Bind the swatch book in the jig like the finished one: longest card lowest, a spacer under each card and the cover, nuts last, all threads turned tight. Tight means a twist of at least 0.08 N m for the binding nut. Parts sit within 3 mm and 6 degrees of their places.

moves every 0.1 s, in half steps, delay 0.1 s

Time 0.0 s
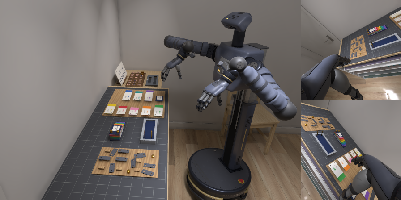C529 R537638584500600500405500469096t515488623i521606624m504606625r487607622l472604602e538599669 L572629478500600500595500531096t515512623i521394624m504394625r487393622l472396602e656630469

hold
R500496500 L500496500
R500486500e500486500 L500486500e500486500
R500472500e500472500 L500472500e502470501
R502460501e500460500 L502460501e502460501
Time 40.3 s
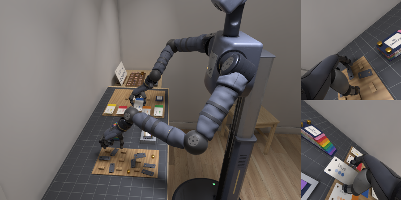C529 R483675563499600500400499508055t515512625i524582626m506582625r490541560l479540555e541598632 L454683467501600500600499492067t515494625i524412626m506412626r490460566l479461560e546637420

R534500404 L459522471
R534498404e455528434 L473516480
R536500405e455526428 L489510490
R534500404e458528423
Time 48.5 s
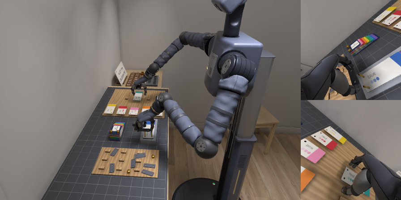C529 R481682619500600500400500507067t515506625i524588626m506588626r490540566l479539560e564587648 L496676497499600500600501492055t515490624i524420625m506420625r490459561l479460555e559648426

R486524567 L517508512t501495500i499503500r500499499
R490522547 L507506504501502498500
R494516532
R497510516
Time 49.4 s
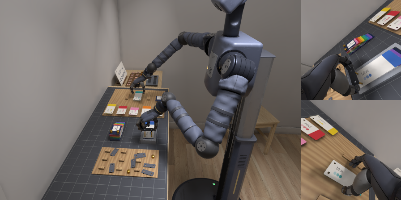C529 R478687633500600500400500507067t515506625i524588626m506588626r490540566l479539560e562587647 L499678499500600500600500492055t515490624i523420625m506420625r490458560l479460555e560649427

R501520498499500502500 L500504500500502500500
R499524497 L500506500
R500524500 L500506500
R500520500 L500506500
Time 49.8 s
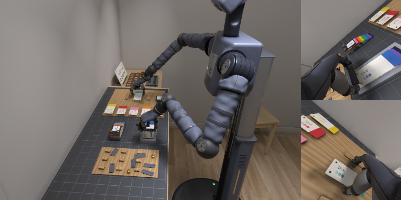C529 R478692633500600500400500507067t515506625i524588626m506588626r490540566l479539560e561590646 L499679499500600500600500491055t515490624i523420625m506420625r490458560l479460555e560649427

R500514500 L501506498
L503504499
hold
L500500500t499494500i500502500
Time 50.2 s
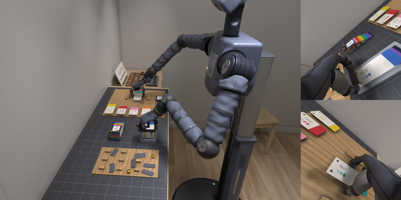C529 R478694633500600500400500507067t515506625i524588626m506588626r490540566l479539560e560592645 L499680499500600500600500491055t515490624i523420625m506420625r490458560l479460555e561649427

hold
Rt500502500i500497500m500496500
Rm500495500 L500502500500502500500
Rt500503500i500496500m500495500 L500504500
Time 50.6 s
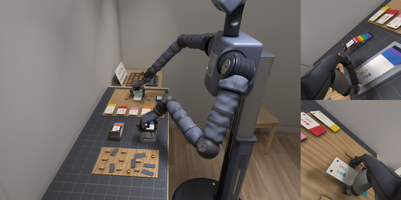C529 R478694633500600500400500507064t515507625i524586626m506586626r490540566l479539560e560592645 L499680499500600500600500490055t515490625i523420625m506420625r490458560l479460555e561649427

Ri500496500m500496500 L500508500
Rt500502500i500496500 L500510500
Rt500503500i500497500
hold
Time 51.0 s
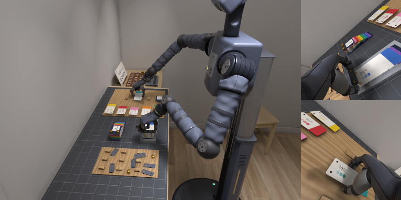C529 R478694633500600500400500507057t515509625i524582626m506581626r490540566l479539560e560592645 L499681499500600500599500490055t514490625i523420625m506420625r490458560l479460555e561649427

Rt500498500
Rt500502499i500497499m500497499r500500499l500500499
Rt500503499r500500497l500500497
Rt500505500m500497500
Rt500506500i500497500m500496500r500500497l501501497
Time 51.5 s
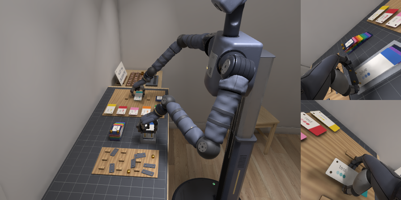C529 R478694633500600500400500507056t515509624i524580625m506580625r490540565l478539558e560592645 L499681499500600500599500490055t514490625i523420625m506420625r490458560l479460555e561649427

R500496500r500500497 L500504500
R500490500r500501498l500501498 L500512500497498501500
R500482500r500501498 L500518500
R500476500 L500522500500498500500
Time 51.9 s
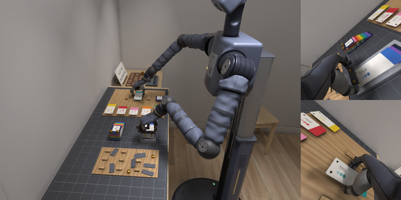C529 R478693633500600500400500507055t515510624i524579625m506579626r490540561l479540555e560591646 L499683499500600499600500490055t514490625i523420625m506420625r490458560l479460555e562649427

R500472500 L503522499
R500470500 L503520499
R501482498 L500518500
R501494498 L500514500
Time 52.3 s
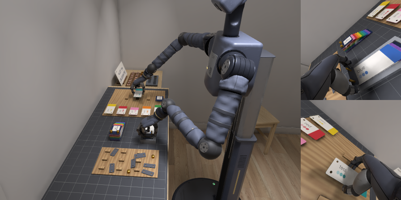C529 R478687633499600500400499508055t515510624i524579625m506579626r490541560l478541554e562588647 L499687499500600499600500491055t514490625i523420625m506420625r490458560l479460555e563650427

L500506500
hold
hold
hold
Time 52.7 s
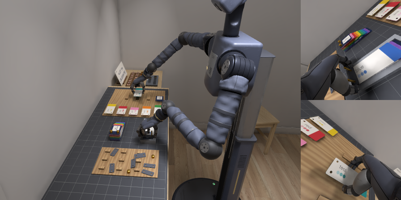C529 R478687633500600500400500507055t515510624i524579625m506579626r490541560l478541554e563588647 L499689499500600499600500491055t514490625i523420625m506420625r490458560l479460555e564650427

R503490486 Lt501497500i500501500m500502500
R504478470 Lt500501500i500501500m500501500
R509468454 Lt500502500i500498500m500498500
R511462441 L501498498t500503500i500497500m500497500
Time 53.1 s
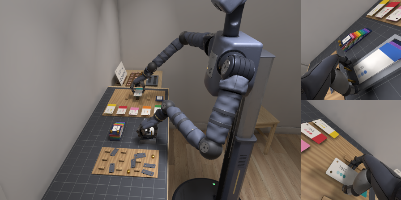C529 R479684629500600500400500508055t515510624i524579625m506579626r490541560l478541554e564587648 L499689499500600499600500491056t515491625i524420625m506420625r490458560l479460555e564650427

R513464422e501488503 L499486496t500503500i500495500m500496500
R517470406 L499472489t500504500i500494500m500493500r500501502l500500501
R517482398 L502470469500502500500t500502500i500495500r500502503l500501502e499482470
R518494396 L503474446r500501504l500501504e507470448
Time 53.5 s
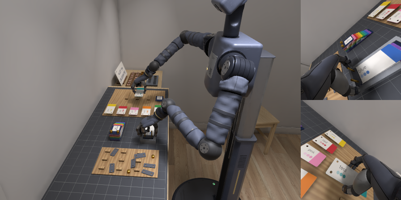C529 R482676611499600500400499508055t515510624i524579625m506579626r490541560l478541554e564586648 L499685498500600500600500491066t515495625i524414625m506414625r491459561l479460555e563651426

R519500394 L503480423500502500500m500499500r500501503
R519500394 L505486411501504498500
R519500394 L504492406r500500502l500500501
R518500396 L505498405500502500500
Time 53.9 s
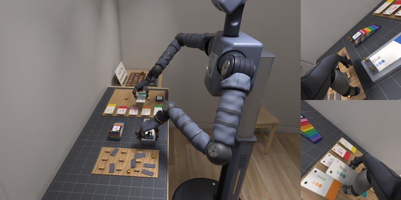C529 R486676588499600500400499508055t515510624i524579625m506579626r490541560l478541554e556589644 L500681480500600500599500489068t515495625i524412625m506412625r491460565l479461559e567643412

R518500396 L504504406500504500500
R520500397e438526452 L503508408
R518498396e435526442 L504514419500502500500
R518500396501500498500e437530437 L503518434
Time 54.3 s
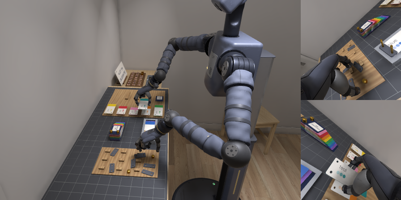C529 R491676565499600500400499508055t515510624i524579625m506579626r490541560l478541554e544596635 L501682460500600500599500487068t515495625i524412625m506412625r491460566l478461559e575630395

R520500397e439532429 L501518452
R517500398e443530424 L500512468
R517500398e448532417 L501506484
R519500399e453530413
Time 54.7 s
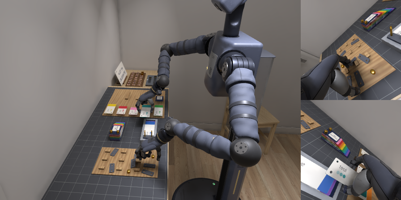C529 R495676542500600500400500508055t515510624i524579625m506579626r490541560l478541554e530602619 L501685451500600500599500486068t515495625i524412625m506412625r491460566l478461559e579622389

R518500401e460530411
R517502406e470528414
R515506425e480524428
R510510444e489520444
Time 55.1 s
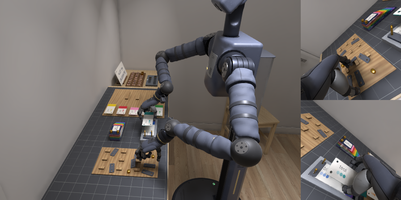C529 R499676521500600500400500508055t515510624i524579625m506579626r490541560l478541554e521609600 L501685450500600500599500486068t515495625i524412625m506412625r491460566l478461559e579621388

R508510465e496516463
R504506480e497508478
R501504492
hold
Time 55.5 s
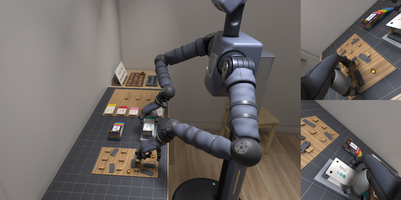C529 R500678514500600500400500508055t515510624i524579625m506579626r490541560l478541554e520612591 L501686450500600500599500486068t515495625i524412625m506412625r491460566l478461559e579621388

L500500500
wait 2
Lt500501500i499497500m500505499
Lt500507500i496491500m499522490
Lt500513499i494486499m499537473
Lt501515498i494487498m500536460
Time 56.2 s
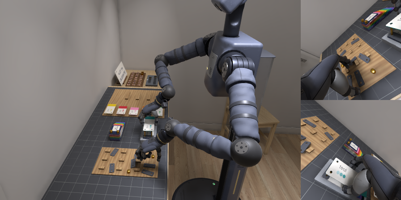C529 R500678514500600500400500508055t515510624i524579625m506579626r490541560l478541554e520612591 L501686450500600500599500486068t515497625i522408626m506421623r491460566l478461559e579621388

R500500500500502500500 Li498492499m499520463
Lm501508478
Lt500502500i498499500m501501491
Li497500500m500501496
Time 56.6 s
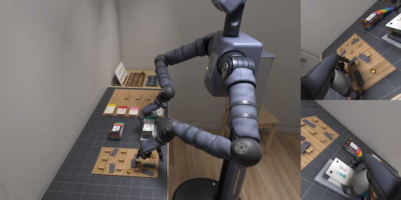C529 R500678513500600500400500508055t515510624i524579625m506579626r490541560l478541554e520613591 L501686450500600500599500486071t515511623i518395624m506456578r491460566l478461559e579621388

Lt500498501m500500498
Lt500485502i499508502
Rt501505500m500496499 Lt500489501i500511501
Lt500489500i500512501
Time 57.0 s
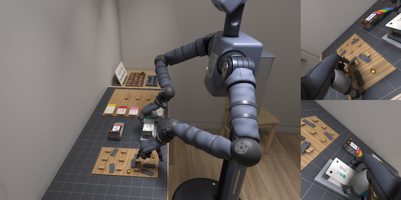C529 R500678513500600500400500508055t515510624i524579625m506579626r490541560l478541554e520613591 L501686450500600500599500486067t515508624i515397625m506456575r491460566l478461559e579621388

Lt500493496i500511494
Li500505498
Lt500495494i500504495
Lt500496501i500503501m500500498r500500499
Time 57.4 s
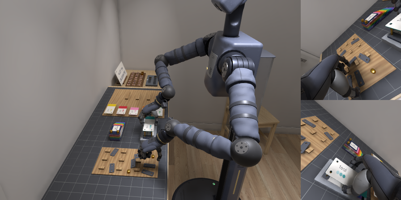C529 R500678513500600500400500508055t516509624i524579625m506579625r490541560l478541554e520613591 L501686450500600500599500486045t515495622i515413622m506456575r491460566l478461559e579621388

Lt500501501i500502496m500500499r499500500
Lt500499498i500500499
Lt500495496i500503500m500500499r500500499l501500499
Lt500499497i500499500m500500501r500500501l501500500
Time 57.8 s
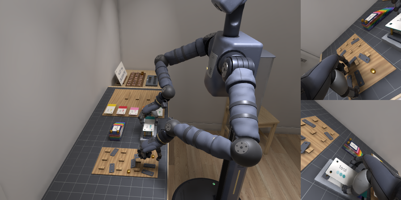C529 R500678513500600500400500508055t516509624i524579625m506579625r490541560l478541554e520613591 L501686450500600500599500486042t516493621i515415620m506456573r490460566l478461559e579621388

Lt500498501i500503499m500500499r500500499
Lt500499501m500500498r500499498l500500498
L500506500t500502499i500499499m500500501r500500501l500500501
R501504503 L500514500i500497499
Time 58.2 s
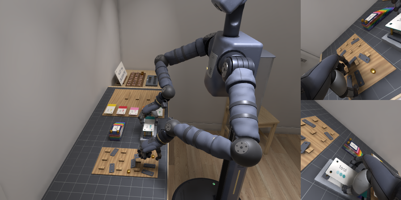C529 R500678513500600500400500508055t516509624i524579625m506579625r490541560l478541554e520613591 L501686450500600500599500486037t516489619i515418619m506456572r490460564l479461558e579621388

R499506502 L502522501
R500506500 L502528501502502501500
R501506498 L502530501
R502508501 L500530500500500500500t499500500
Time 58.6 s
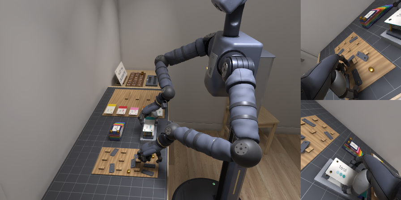C529 R500680514500600500400500508055t516509624i524579625m506579625r490541560l478541554e520613591 L501691450500600500599500486042t516492618i515414618m506456574r490460566l479461560e580623389

R502506501 L500528500
R500504500 L502524501
Rt499506500m500497499 L500518500
L500512500
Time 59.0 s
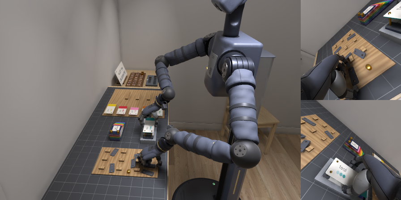C529 R500681514500600500400500508055t516509624i524579625m506579625r490541560l478541554e520614590 L501696451500600500599500486042t514492617i515414618m506456574r490460566l479461560e581626391

L501514498t501500500
hold
hold
L501514498
hold
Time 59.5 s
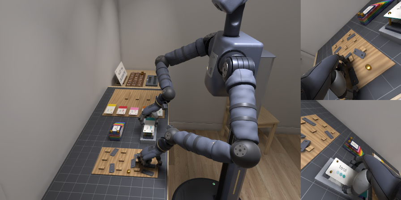C529 R500681514500600500400500508055t515510625i524579625m506579625r490541560l478541554e520614590 L501696451500600500599500486042t514492617i515414618m506456574r490460566l479461560e581626392

R496500499
R494500498 Lt502500500
hold
hold
Lt502499500i500501499
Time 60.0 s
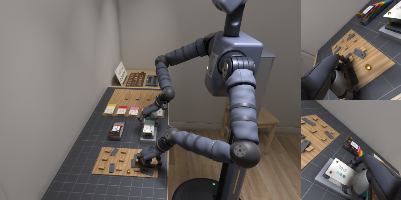C529 R500681514500600500400500508055t515509625i524579625m506579625r490541560l478541554e520614590 L501696451500600500599500485042t514492617i515414618m506456574r490460566l479461560e581626392

R498502499499500502500 Lt501494492i500505492
hold
R497506501 Lt501495493i501505493
R497506501 Lt500499500i500501500r500500499
R500504500 Lt500496500i500504499m500500498r500500497l500500498
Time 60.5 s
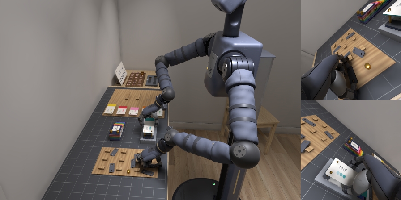C529 R499681513499600500400500508055t515509625i524579625m507579625r490541560l478541554e521614590 L501698450500600500599500486033t515486609i516420610m506456574r490460566l479461560e581627392

Lm500500497
Lt500497499m500500497r500500497l501500497
Lm500500497r500500497
Lm500500497l500500498
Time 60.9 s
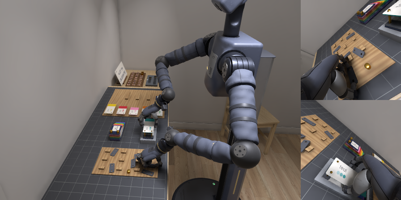C529 R499682513499600500400499508055t515509625i524579625m507579625r490541560l478541554e521615590 L502698450500600500599500486033t515486610i515421610m506456572r490460564l479461558e581627392

Lm500500497r500499498l500499498
hold
hold
hold
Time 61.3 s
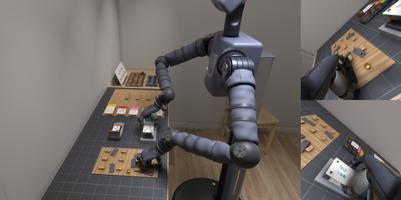C529 R499682513499600500400499508055t515509625i524579625m507579625r490541560l478541554e521615590 L502698450500600500599500486033t515486609i515421610m506456568r490459561l479460555e581627392

Rt502506500
R502500501
hold
hold
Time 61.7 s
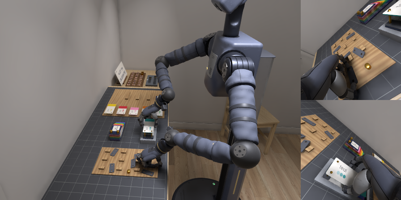C529 R499682513499600500400499508055t515509625i524579625m507579625r490541560l478541554e521615590 L502698450500600500599500486033t515486609i515421610m506456568r490459561l479460555e581627392

hold
R502500501501500498500 L500496500
L500492500e494490494
R499502502 L500488500
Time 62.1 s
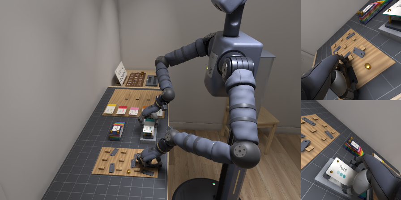C529 R500682514500600500400500508055t516509625i524579625m507579625r490541560l478541554e521615590 L502698450500600500599500486033t515486609i515421610m506456568r490459561l479460555e581627392

L500484500
R500502500t499506500 L500480500
L500476500
L500472500
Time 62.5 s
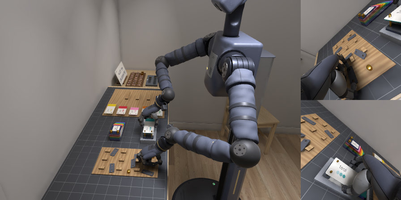C529 R500682514500600500400500508055t516509625i524579625m507579625r490541560l478541554e521615590 L502695450500600500599500486033t515486609i515421610m506456568r490459561l479460555e580625390

L500472500
L500482500
hold
hold
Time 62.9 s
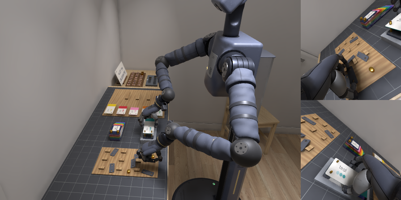C529 R500682514500600500400500508055t515509625i524579625m507579625r490541560l478541554e521615590 L501689450500600500599500486033t515486609i515421610m506456568r490459561l479460555e579622389

hold
R500508500
R500516500
R500522500
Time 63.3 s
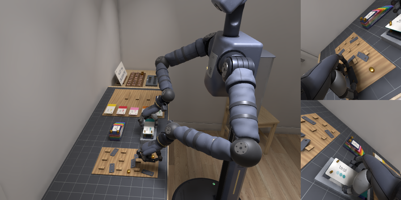C529 R500684514500600500400500508055t515509625i524579625m507579625r490541560l478541554e521615590 L501689450500600500599500486033t515486609i515421610m506456568r490459561l479460555e579622389

R500526500e502506494
R502522501
R499516502
R500508500
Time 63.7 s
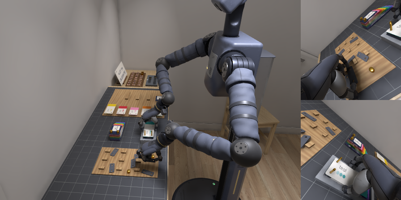C529 R500688514500600500400500508055t515509625i524579625m507579625r490541560l478541554e522617589 L501689450500600500599500486033t515486609i515421610m506456568r490459561l479460555e579622389

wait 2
Rt501504500i500499500m500498500
Rt500501500m500499500
Rt500499500i500501500m500501500
Rt500498500i500502500m500502500
Rt500497500i500504500m500504500
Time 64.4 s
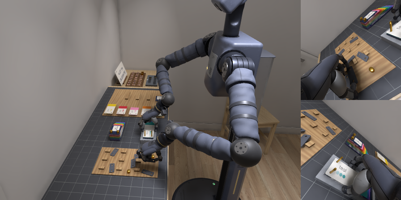C529 R500689514500600500400500508057t515508625i524580625m507580625r490541560l478541554e522617589 L501689450500600500599500486033t515486609i515421610m506456568r490459561l479460555e579622389

Rt500496500i500505500m500504500
Rt500497500i500507500m500506500r500500502l500500502
Rt500499500m500505500r500499504
Rt500501500r500499505
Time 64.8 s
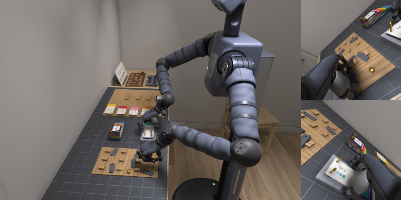C529 R500689514500600500400500508067t515505625i524587625m507586625r490541561l478540555e522617589 L501689450500600500599500486033t515486609i515421610m506456568r490459561l479460555e579622389

Rr500499503l500500502
R499498502r500500502 L501498503
R501484504l501499503 L500490513
R504472512 L499480527
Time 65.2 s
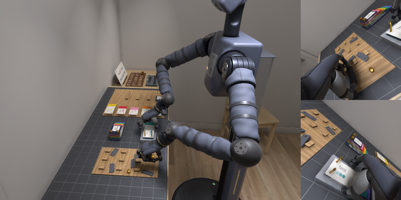C529 R500689514500600500400500508067t515505625i524588625m507588625r490540565l478540558e522617589 L502689451500600500599500486033t515486609i515421610m506456568r490459561l479460555e579622389

R509468535l500499501 L498466544500498500500
R515472562l500499500e507474559 L498458556
R522482585e519472580 L498458575500496500500
R525488597e532474593 L495464589500496500500
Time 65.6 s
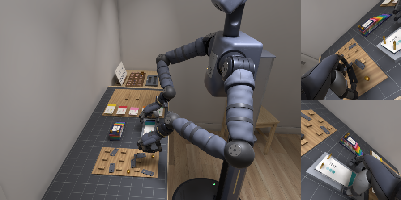C529 R502682523500600500400500508067t515506625i524588625m507588625r490540566l478539559e522613598 L501681461500600500599500487033t515486609i515421610m506456568r490459561l479460555e576627393

R527494602500498500500e543474597 L495476597500496500500
R527498602e550470595 L496490600498496499500
R527500602e558468591 L497498596498496499500
R527500602e568466588 L497502590500496500500
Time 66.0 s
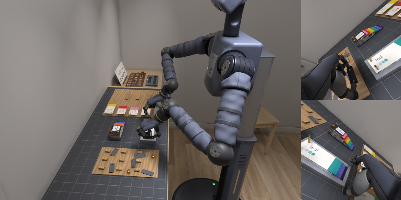C529 R508681546500600500400500508067t515506625i524588625m507588625r490540566l479539559e531607618 L500677483500600500600500490033t515486609i515421610m506456568r490459561l479460555e567641409

R528506600e576466582 L499506573
R526512597e581468573 L498510556
R522520585e570474555 L499510535
R518524567 L500508519
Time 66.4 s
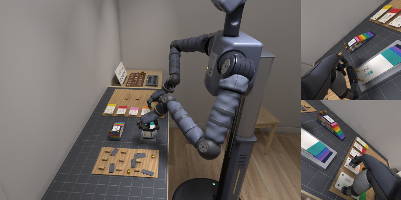C529 R513683568500600500400500508067t515506625i524588625m507588625r490540566l479539559e548600637 L499679498500600500600500492033t515486609i515421610m506456568r490459561l479460555e561648424

R511522548 L498504506
R508518532
R503510516 L500500500
L502500501500498500500
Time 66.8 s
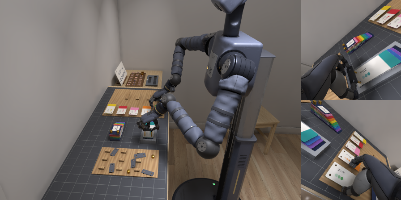C529 R516687578500600500400500508067t515506625i524588625m507588625r490540566l479539559e558597643 L499679499500600500600500492033t515486609i515421610m506456568r490459561l479460555e561649427

hold
hold
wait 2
R503510499 L500502500
R503522499 L500504500
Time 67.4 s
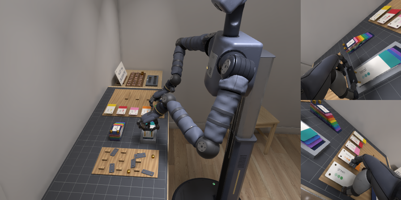C529 R516687578500600500400500508067t515506625i524588625m507588625r490540566l479539559e558597643 L499679499500600500600500492033t515486609i515421610m506456568r490459561l479460555e561649427

R501526498501498498500 L500506500
R499522497 L498506499
R500518500500500500500 L498506499
R500514500 L501506498
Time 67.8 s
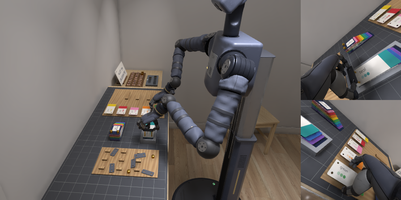C529 R516692577501600500400501507067t515506625i524588625m507588625r490540566l479539559e557600642 L499681499500600500600500492033t515486609i515421610m506456568r490459561l479460555e561649427

L503504499
R500502500
hold
hold
Rt500503500i500495500m500496500 L500502500502502501500
